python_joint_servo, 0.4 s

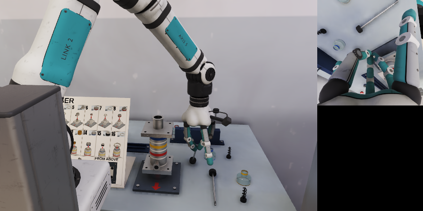R joints 45 19 115 0 46 -136, 395 -332 120, 0 0 -100, -2 100 0, 1, tips 0 -8 146, 100 -33 140, 7 7 147, -5 7 146, -89 -29 145. Torso joints 688. Base. Camera -326 -287 520, 94 11 -34, 11 -99 -1
arm.servo_j([0.783, 0.337, 2.005, 0.006, 0.797, -2.381])
arm.gripper.move(0.001)
arm.move_thumb(0.000, -0.008, 0.146)
arm.move_index(0.100, -0.033, 0.140)
arm.move_middle(0.007, 0.007, 0.147)
arm.move_ring(-0.005, 0.007, 0.146)
arm.move_little(-0.089, -0.029, 0.145)
torso.move(0.688)
base.move(0.000, 0.000, 0.000)

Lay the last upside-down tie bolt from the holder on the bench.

arm.servo_j([0.833, 0.345, 2.091, 0.003, 0.704, -2.431])
arm.gripper.move(0.000)
arm.move_thumb(0.002, 0.000, 0.142)
arm.move_index(0.100, -0.032, 0.141)
arm.move_middle(0.002, 0.002, 0.144)
arm.move_ring(0.000, -0.003, 0.140)
arm.move_little(-0.088, -0.029, 0.145)
